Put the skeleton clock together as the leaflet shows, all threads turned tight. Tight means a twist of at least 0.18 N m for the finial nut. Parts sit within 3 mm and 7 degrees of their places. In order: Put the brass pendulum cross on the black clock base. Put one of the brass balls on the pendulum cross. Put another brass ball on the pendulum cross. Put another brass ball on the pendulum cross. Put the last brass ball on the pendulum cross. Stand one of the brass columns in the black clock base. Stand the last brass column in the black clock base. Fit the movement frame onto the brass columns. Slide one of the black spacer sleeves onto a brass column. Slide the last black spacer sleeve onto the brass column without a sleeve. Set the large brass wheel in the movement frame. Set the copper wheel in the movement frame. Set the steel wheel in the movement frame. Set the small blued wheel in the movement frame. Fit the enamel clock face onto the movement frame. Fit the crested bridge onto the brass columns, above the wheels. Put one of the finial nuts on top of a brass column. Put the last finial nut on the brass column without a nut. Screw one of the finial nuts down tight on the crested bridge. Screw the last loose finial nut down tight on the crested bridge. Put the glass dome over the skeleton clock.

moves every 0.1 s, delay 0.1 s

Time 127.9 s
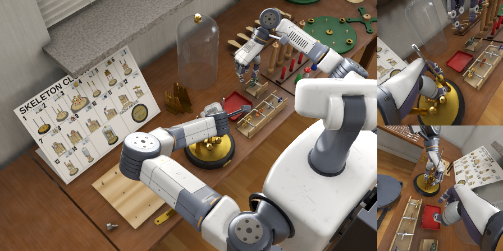C554 R549780506509598484413500450018t515524624i515570625m507543574r490540566l479539559e627756484 L525801473525595516533507406027t515474625i524432625m506432625r490460562l479461558e465723389

L497485499r500500502
L497479498r500500502
L494471497r500500502e495474494
L489462496
L487457489
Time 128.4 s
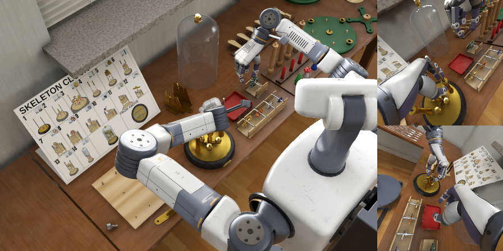C554 R549780506509598484413500450018t515524624i515570625m507543574r490540566l479539559e627756484 L523793472525595516533507406027t515475625i524432625m506432625r490460565l478461560e464717387

L490454478e487462476
L500460465
L511468456
L525478455
L538484461e505488503
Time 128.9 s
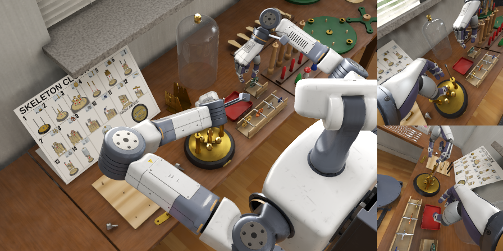C554 R549780506509598484413500450018t515524624i515570625m507543574r490540566l479539559e627756484 L521773459525595517533508406027t515475625i524432625m506433625r490460566l478461560e458701377

L549493473e516493522
L554502486e527501537
L549514494e527512539
L535524497e523519532
L519527498
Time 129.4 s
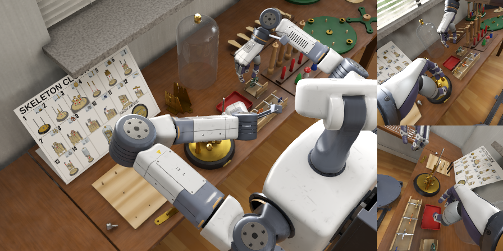C554 R549780506509598484413500450018t515524624i515570625m507543574r490540566l479539559e627756484 L543771447525596516533508406027t515475625i524432625m506433625r490460566l478461560e465700386

L507523499
L502515500
L500508500
L500504500
hold
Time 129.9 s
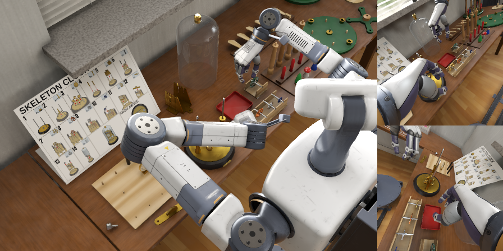C554 R549780506509598485413500450018t515524624i515570625m507543574r490540566l479539559e627756484 L548780446525595516533507406027t515475625i524432625m506433625r490460566l478461560e469708392

hold
hold
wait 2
B500496500
B500484500
L500500501 B500467500
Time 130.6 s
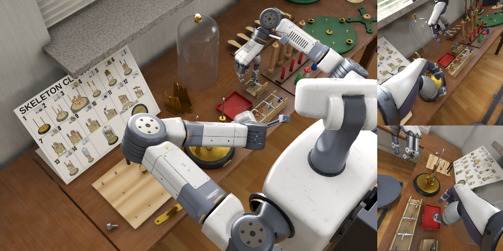C554 R549780506509598485413500450018t515524624i515570625m507543574r490540566l479539559e627756484 L548780447525595516533507406027t515475625i524432625m506433625r490460566l478461560e469708392

B501454499
B501447499
B500449499
B500457500
B501472500
